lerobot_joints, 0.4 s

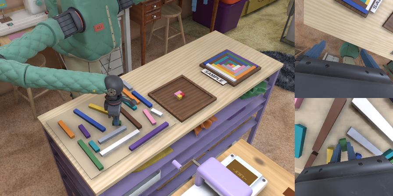R joints 118 69 -119 109 98 -84 -1, 705 -466 31, 0 0 -100, 61 -79 0, 19. L joints 116 59 -86 114 113 -108 59, 629 301 292, 0 0 -100, 0 -100 0, 110. Torso joints 468. Camera 1384 -1063 983, -47 57 -67, 77 64 0
{"right_j1.pos": 118.1, "right_j2.pos": 68.8, "right_j3.pos": -119.0, "right_j4.pos": 108.6, "right_j5.pos": 98.4, "right_j6.pos": -84.2, "right_j7.pos": -0.8, "right_grip.pos": 17, "left_j1.pos": 115.7, "left_j2.pos": 59.1, "left_j3.pos": -85.6, "left_j4.pos": 113.7, "left_j5.pos": 113.2, "left_j6.pos": -107.9, "left_j7.pos": 58.9, "left_grip.pos": 100, "t1.pos": 467.6}

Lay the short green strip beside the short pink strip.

{"right_j1.pos": 119.5, "right_j2.pos": 68.8, "right_j3.pos": -117.0, "right_j4.pos": 108.1, "right_j5.pos": 99.9, "right_j6.pos": -87.2, "right_j7.pos": -1.1, "right_grip.pos": 14, "left_j1.pos": 115.7, "left_j2.pos": 59.1, "left_j3.pos": -85.6, "left_j4.pos": 113.7, "left_j5.pos": 113.2, "left_j6.pos": -107.9, "left_j7.pos": 58.9, "left_grip.pos": 100, "t1.pos": 467.6}
